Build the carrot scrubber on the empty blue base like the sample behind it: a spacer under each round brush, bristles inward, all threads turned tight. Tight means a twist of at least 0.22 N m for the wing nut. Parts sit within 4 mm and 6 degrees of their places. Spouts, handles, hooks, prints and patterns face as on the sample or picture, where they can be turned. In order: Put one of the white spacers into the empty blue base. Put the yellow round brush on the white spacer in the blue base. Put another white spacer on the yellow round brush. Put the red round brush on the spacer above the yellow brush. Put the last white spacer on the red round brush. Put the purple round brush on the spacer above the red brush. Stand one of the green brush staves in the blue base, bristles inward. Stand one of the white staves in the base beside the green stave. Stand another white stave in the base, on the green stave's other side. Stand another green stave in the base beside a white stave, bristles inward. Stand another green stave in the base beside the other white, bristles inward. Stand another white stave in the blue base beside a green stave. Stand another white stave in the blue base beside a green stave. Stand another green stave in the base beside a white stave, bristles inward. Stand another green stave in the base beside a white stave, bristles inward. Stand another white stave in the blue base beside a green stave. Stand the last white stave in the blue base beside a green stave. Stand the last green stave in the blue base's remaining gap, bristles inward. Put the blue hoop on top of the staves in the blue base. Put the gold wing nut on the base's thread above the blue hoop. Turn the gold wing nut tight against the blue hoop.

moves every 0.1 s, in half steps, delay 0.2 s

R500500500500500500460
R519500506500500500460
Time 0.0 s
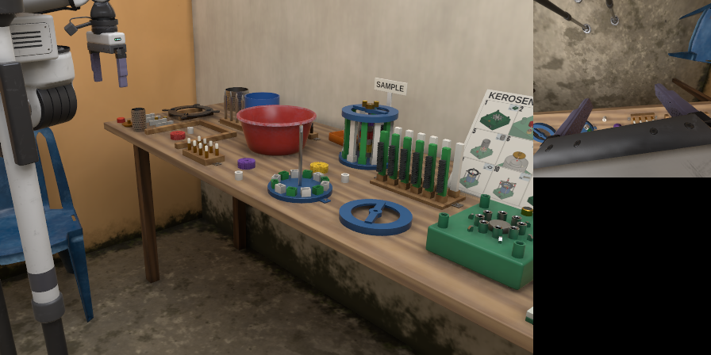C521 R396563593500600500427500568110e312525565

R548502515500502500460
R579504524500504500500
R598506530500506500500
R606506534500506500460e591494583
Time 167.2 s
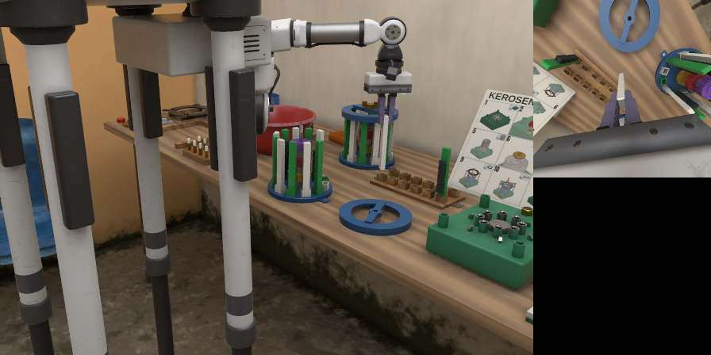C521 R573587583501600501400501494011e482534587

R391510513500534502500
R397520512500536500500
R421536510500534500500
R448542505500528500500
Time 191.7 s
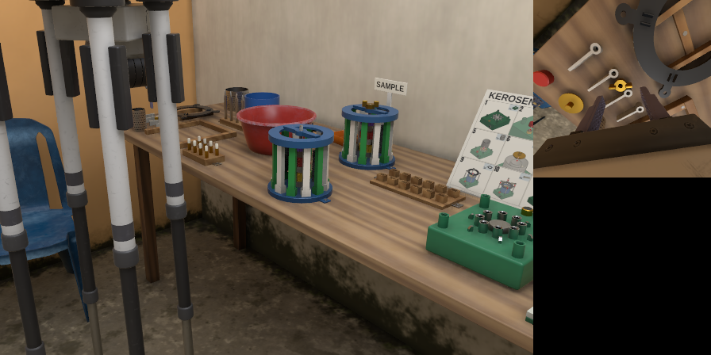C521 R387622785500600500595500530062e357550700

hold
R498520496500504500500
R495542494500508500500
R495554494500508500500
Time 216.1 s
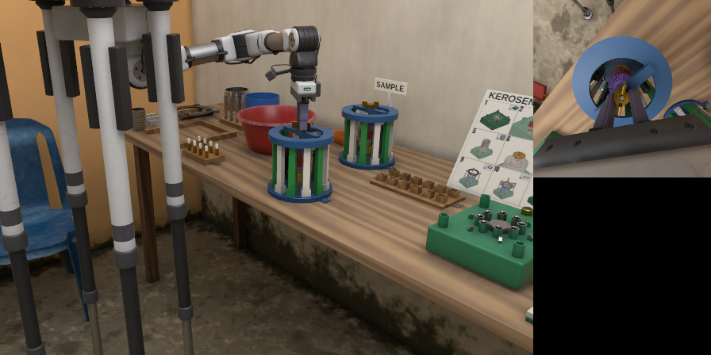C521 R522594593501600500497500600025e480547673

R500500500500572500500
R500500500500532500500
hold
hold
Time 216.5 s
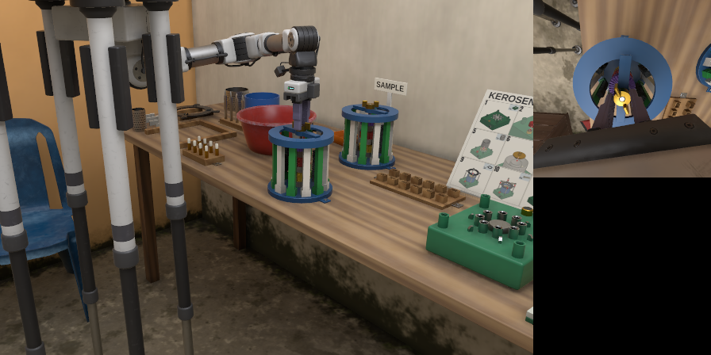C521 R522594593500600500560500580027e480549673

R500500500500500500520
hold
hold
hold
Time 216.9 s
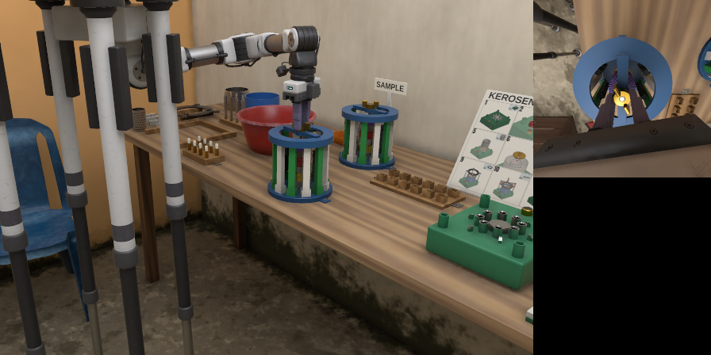C521 R522594593500600500562500578026e480550673

hold
hold
R500496500
R500472500
R500446500e496454496
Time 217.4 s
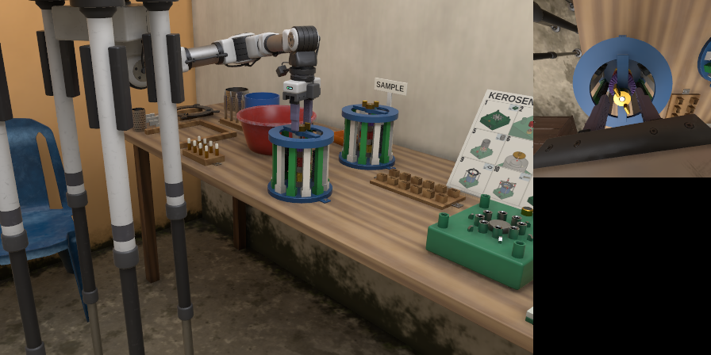C521 R522594593500600500562500578046e480550673

R500420500e491430495
R498410500e491430491
R498416500
R500436500
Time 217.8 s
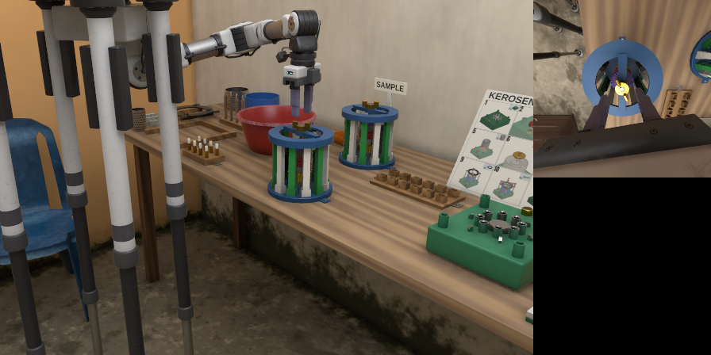C521 R522584593501600500562500578046e479542672

R500464502
hold
hold
hold
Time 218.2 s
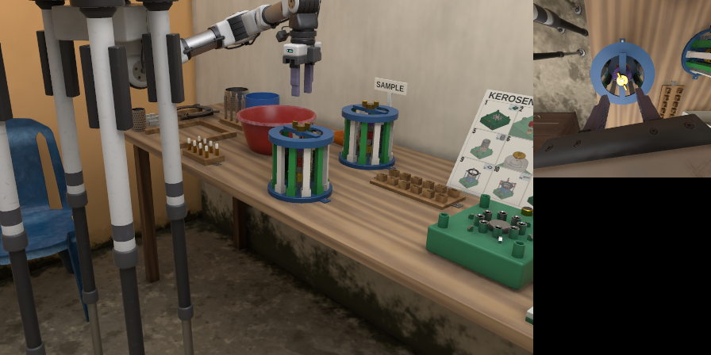C521 R521570593501600500562500578046e478534670

hold
hold
hold
hold
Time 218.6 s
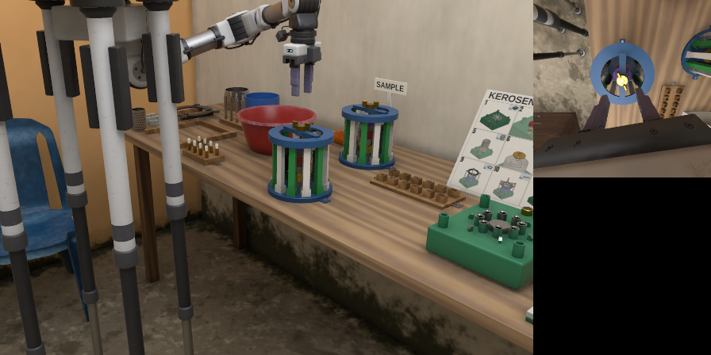C521 R521570593501600500562500578046e478534670

hold
hold
hold
hold
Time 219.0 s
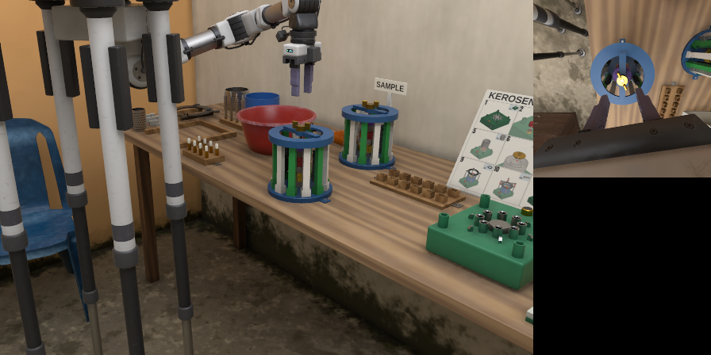C521 R521570593501600500562500578046e478534670

done
